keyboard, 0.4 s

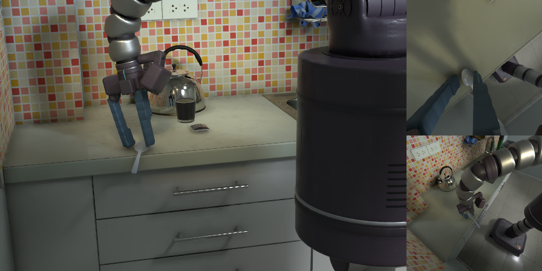R -156 465 1521, 19 98 -6, 94 -20 -28, 41. Camera 1340, -1 29 96, 100 3 0

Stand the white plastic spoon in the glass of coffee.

> a3 r16 s36 i5 q4 j8 z4
